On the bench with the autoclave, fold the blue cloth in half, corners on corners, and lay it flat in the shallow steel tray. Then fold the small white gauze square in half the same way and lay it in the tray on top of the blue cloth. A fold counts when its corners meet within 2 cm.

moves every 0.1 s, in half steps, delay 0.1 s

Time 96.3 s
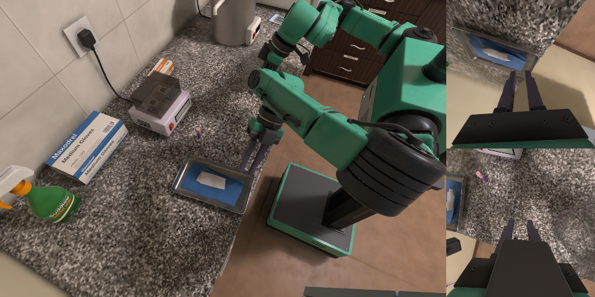C559 R522635386460591492522518596028e593603444 L516645316467578447594532489020e554570283

L539516499474520488500
L534514498477520489500e483504531
L520506499486512493500e485510514
L508500500
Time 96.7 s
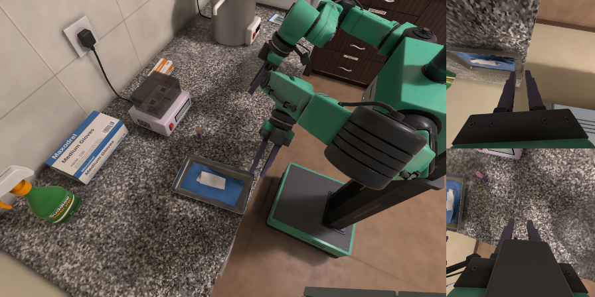C559 R522635386460591492522518596028e593603444 L524648316465570438593520469020e550569291

hold
hold
L498508492
L494518483
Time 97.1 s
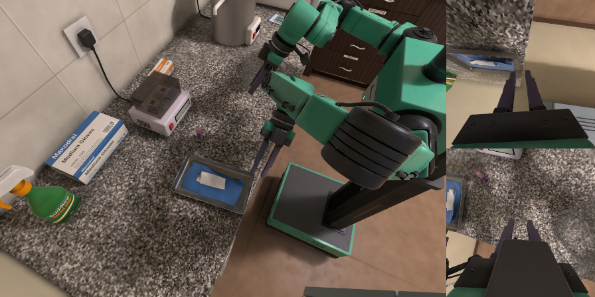C559 R522635386460591492522518596028e593603444 L524649315465571438593519469020e550570291

L491522480
L491522480
L491520480500498502500
L494518483
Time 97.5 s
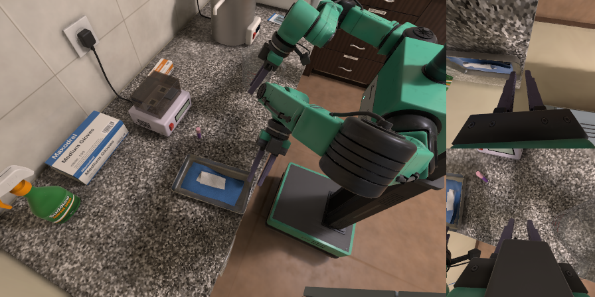C559 R522635386460591492522518596028e593603444 L521654311465571438593520470020e549572288

L498510490
hold
L502500500
L502498500500500500480
hold
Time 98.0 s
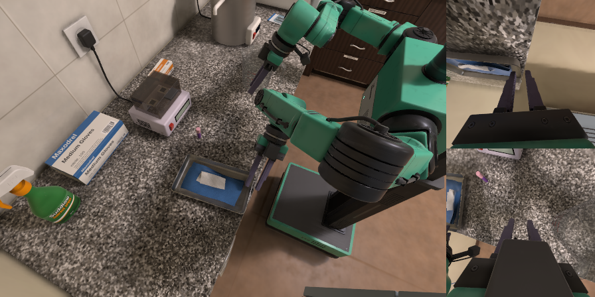C559 R522635386460591492522518596028e593603444 L521656309465570438593520470020e549573288

hold
hold
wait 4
L483498488500502500500
L463498474500504500500
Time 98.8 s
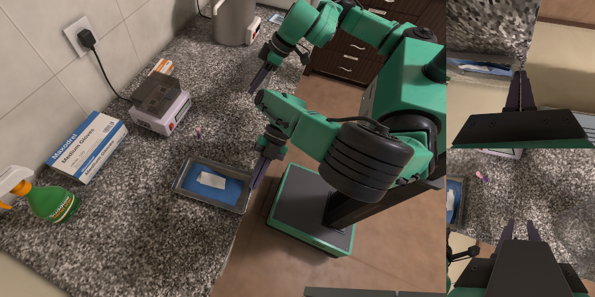C559 R522635386460591492522518596028e593603444 L521656309465570438593520470003e549573288

L450500465500504500500
L443500462500504500500
L441498461500504500500
L440498459500504502500
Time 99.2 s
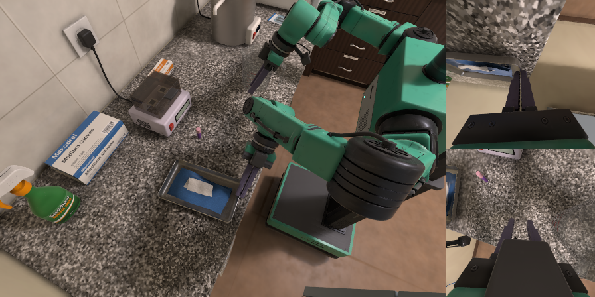C559 R522635386460591492522518596028e593603444 L508656301464571439592519467003e552575280

L443498461500504502500
L443498461500504500500e503518481
L441498461500504500500
L441498461500506502500
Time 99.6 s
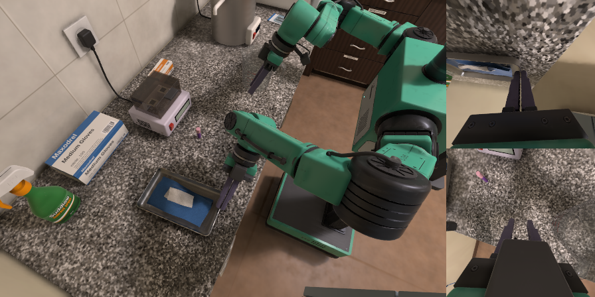C559 R522635386460591492522518596028e593604444 L495656292462571441591519464003e553578275

L443498462
L443500462499504502500
L441500461499504502500
L441500461498504500500
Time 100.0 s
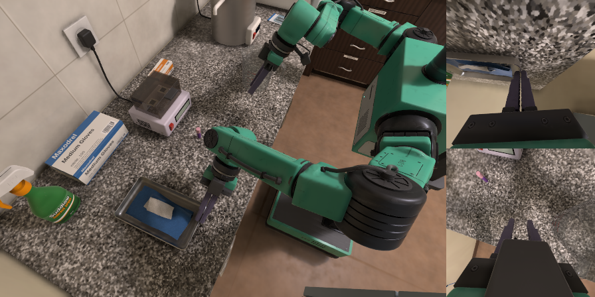C559 R522635386460591492522518596028e593604444 L483656285460571442590520461003e553580274

L441500461500504500500
L443500462500506502500
L448500465
L458500471499504502516
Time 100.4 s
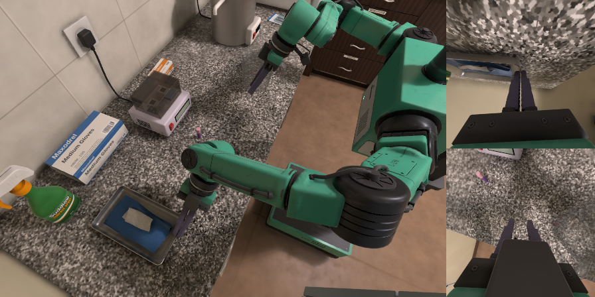C559 R522635386460591492522518596028e593604444 L468656275458571444589519458003e550583276

L476500485
hold
L502494501
hold
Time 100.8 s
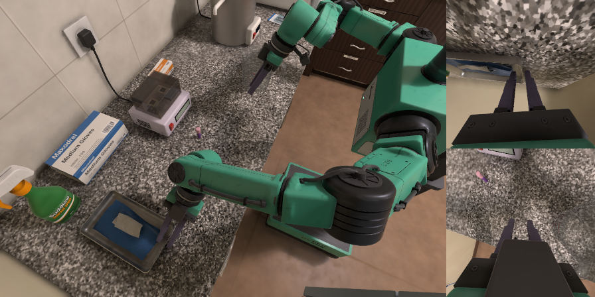C559 R522635386460591492522518596028e593604444 L463656272457571444588520457019e549584276

hold
hold
hold
L509484512
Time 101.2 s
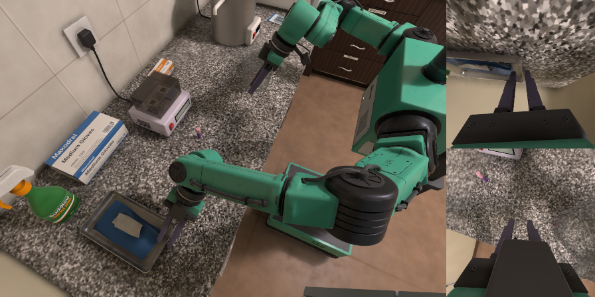C559 R522635386460591492522518596028e593604444 L464656272457571444588520457019e549584276

L518468522
L525458527
L528454530
L529452536e510484500
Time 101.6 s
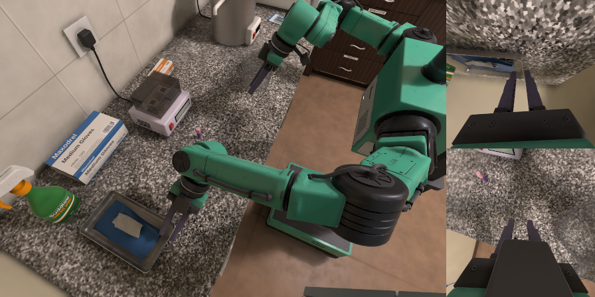C559 R522635386460591492522518596028e593604444 L467649277456570444588520456019e552580275

L533450543e509482502
L537448549e508478508
L539446548
L533454541
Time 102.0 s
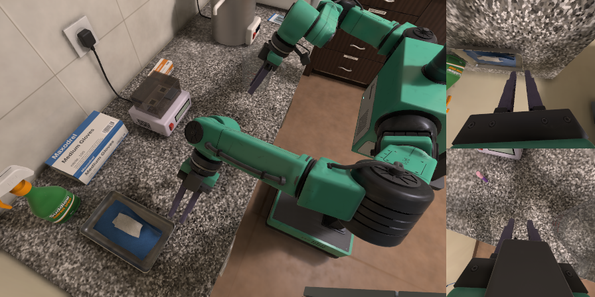C559 R522635386460591492522518596028e593604444 L473640285456571444588520456019e554577275

L524466531
L513482517
hold
hold
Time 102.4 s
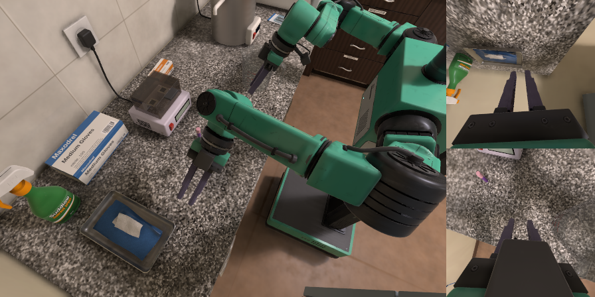C559 R522635386460591492522518596028e593604444 L478633292456570444588520457019e555573277

L504498499
hold
hold
hold
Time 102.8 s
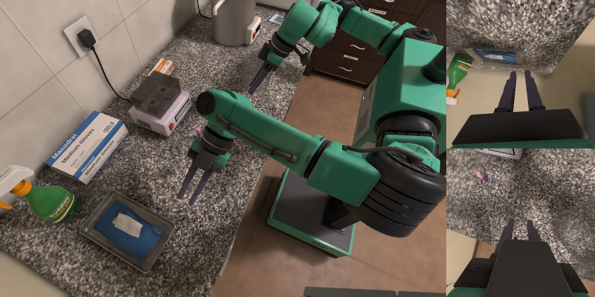C559 R522635386460591492522518596028e593604444 L478633292456571444588520457019e555573277

hold
hold
hold
hold
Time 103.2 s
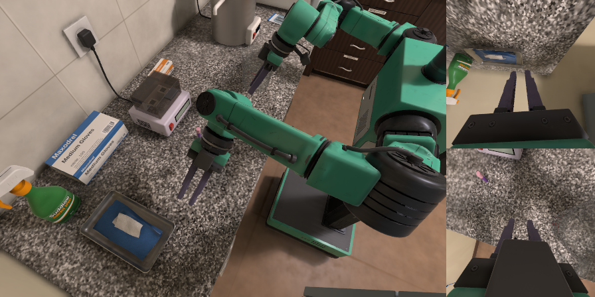C559 R522635386460591492522518596028e593604444 L478633292457571444588520457019e555573277

hold
hold
hold
hold
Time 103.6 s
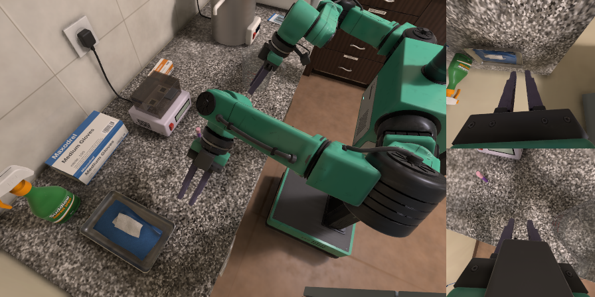C559 R522635386460591492522518596028e593604444 L478633292457571444588520457019e555573277

done
